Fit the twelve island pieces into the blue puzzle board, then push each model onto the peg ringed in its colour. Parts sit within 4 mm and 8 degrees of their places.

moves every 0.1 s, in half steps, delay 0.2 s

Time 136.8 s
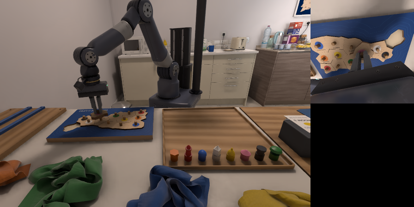C524 R434574396500600501402500481010e483475451

R408514488
R428524490499502502500
R457526494
R484522498
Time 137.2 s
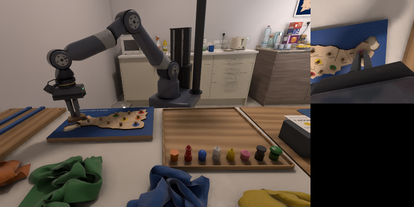C524 R412576392501600500401501485010e470487446

R497512500
hold
R502498501
hold
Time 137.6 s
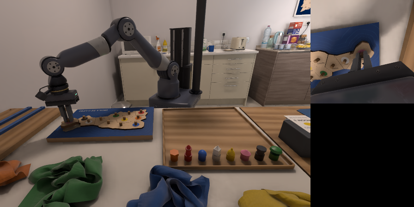C524 R406581391500600500401500486010e465493444

hold
hold
R503498502
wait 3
R500500503
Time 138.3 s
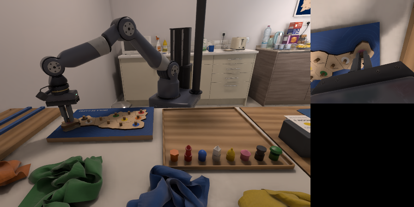C524 R406581391500600500401500485010e465492444

R502504504
R502508504
R502510501
R502510501
R503510502
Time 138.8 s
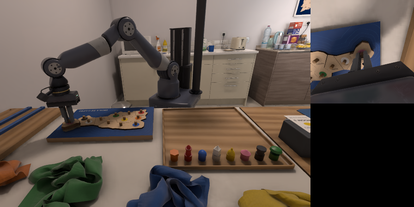C524 R406582392500600500401500485010e465492444

R503510502
R502508501
hold
R500500503
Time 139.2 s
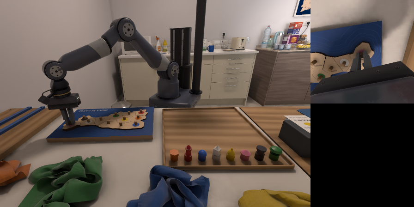C524 R407585392500600500401500485010e465493444

R500500503500500500511
hold
hold
hold
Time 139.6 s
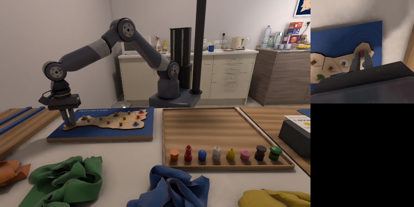C524 R407585392500600500401500485019e465493444

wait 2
R502484501500500500518
R508470499
R534464490500502500500
R566466481500504500500
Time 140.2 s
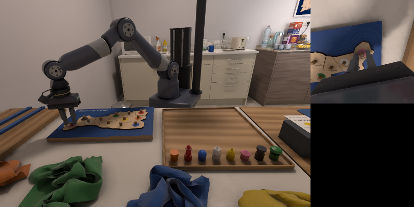C524 R407583392500600500401500486028e465493444

R587472474500508500500
R597480471500512500500
R601486469500516500500
R601490469500518500500
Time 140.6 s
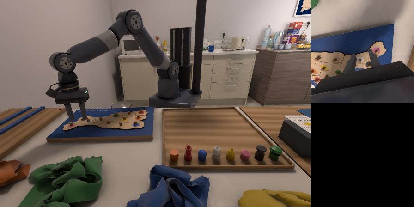C524 R422577387500600500400500490039e473486444

R600492471498518499500
R601494472498518499500
R600496471500518500500
R601496469501518498500
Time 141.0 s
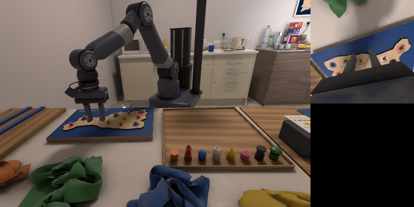C524 R444575380499600500400499503039e485479443

R598496469501518498500
R601498469498518499500
R601498469498518499500
R600498471500518500500
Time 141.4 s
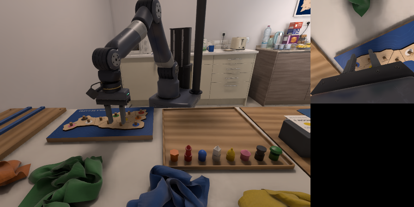C524 R466575374500600500402499517039e495476442

R600500471500518500500
R601500469500518497500
R601498469500518497500
R600498471500518500500
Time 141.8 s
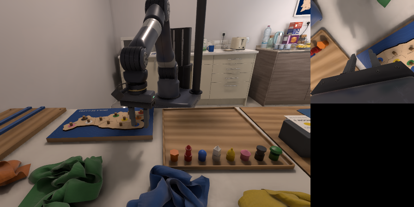C524 R489575367499600500405499531039e505475440

R600500471500518500500
R598500469498518499500
R598498469498518499500
R600498471500516500500
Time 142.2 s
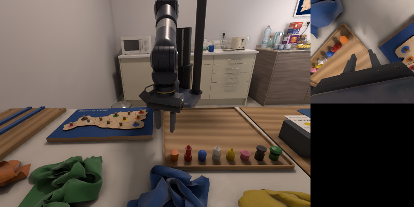C524 R511575360499600500410499544039e514477436

R601500469500516500500
R598502469498518499500
R600500471498518499500
R597500471501518498500
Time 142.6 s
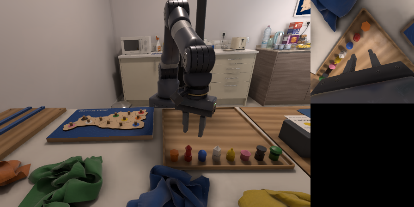C524 R534575353499600500417499555039e524481431

R598504469501516498500
R597506471498514499500
R585506475498508499500
R567508479498504499500
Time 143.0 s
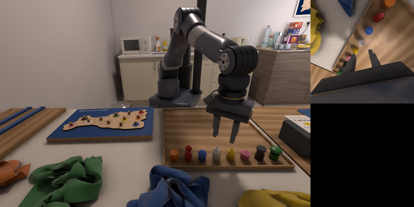C524 R556576347500600501425499566039e534489425

R547510487
R526510494
R508506499
R502500501
